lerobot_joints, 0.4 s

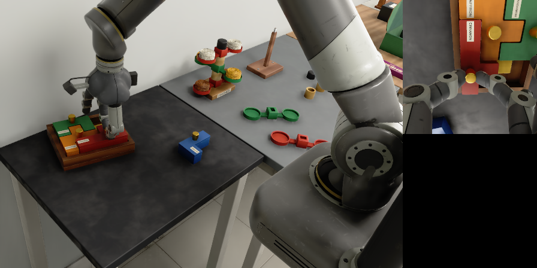R joints -23 35 -8 103 -6 47 17, 591 161 81, 3 0 -100, 96 -29 3, 11, tips 0 -17 175, 30 95 176, 0 17 177, -30 94 177. Torso joints 742. Camera -71 608 706, 50 -61 -61, -70 -70 13
{"j1.pos": -23.2, "j2.pos": 35.0, "j3.pos": -7.7, "j4.pos": 103.2, "j5.pos": -6.2, "j6.pos": 46.8, "j7.pos": 17.0, "grip.pos": 7, "thumb_x.pos": 0.0, "thumb_y.pos": -17.0, "thumb_z.pos": 175.2, "index_x.pos": 30.3, "index_y.pos": 95.0, "index_z.pos": 176.3, "middle_x.pos": 0.0, "middle_y.pos": 16.9, "middle_z.pos": 177.4, "ring_x.pos": -30.3, "ring_y.pos": 94.4, "ring_z.pos": 176.6, "t1.pos": 742.3}

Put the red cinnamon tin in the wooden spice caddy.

{"j1.pos": -23.1, "j2.pos": 35.8, "j3.pos": -7.5, "j4.pos": 103.4, "j5.pos": -5.7, "j6.pos": 45.5, "j7.pos": 17.3, "grip.pos": 0, "thumb_x.pos": 0.0, "thumb_y.pos": 3.6, "thumb_z.pos": 165.7, "index_x.pos": 30.3, "index_y.pos": 95.0, "index_z.pos": 175.5, "middle_x.pos": 0.0, "middle_y.pos": -15.6, "middle_z.pos": 160.6, "ring_x.pos": -30.3, "ring_y.pos": 94.3, "ring_z.pos": 176.7, "t1.pos": 742.3}
